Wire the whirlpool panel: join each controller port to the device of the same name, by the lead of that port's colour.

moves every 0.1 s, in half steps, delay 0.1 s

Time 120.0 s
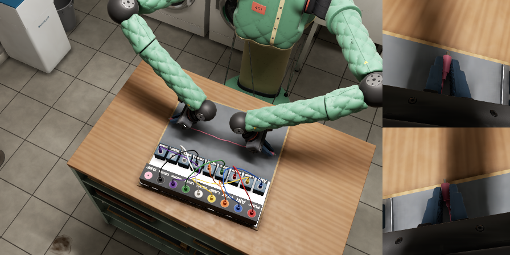C560 R475874480437574525537500593012e435765540 L578875438564573475466498406012e652771447

R494402492489500474500e465474568 L454430515494482530500
R489414482489500471500e467482565 L448444512491480533500e513492507
R488424478489500471500e467494559 L444456511491480533500e504494504
R485428472487500469500e467500554 L438462511492480536500e500498500
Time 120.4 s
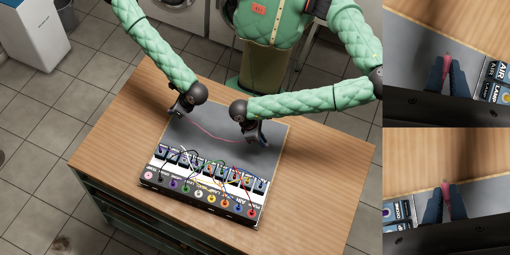C560 R473855477453586519537500593012e426758555 L569862441550584478480486403012e658767449

R482434470486500468500e469508548 L435468511493480534500
R479436464486500468500 L433470511492480536500
R477440460487500469500 L433474511492480536500
R477448454487500469500 L431478510492480536500
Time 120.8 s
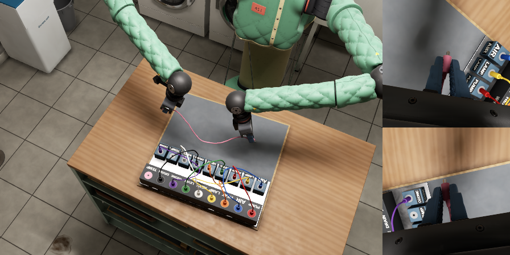C560 R469841470474596510537501593012e419757568 L554856443531593479499478402012e658765449

R475452450487500469500 L430482508493480534500e480514495
R472458445487500469500e490526502 L427484506493480534500
R472466442487500469500e494530492 L427484506492482536500
R472472439487500469500e495534487 L425488504492482536500
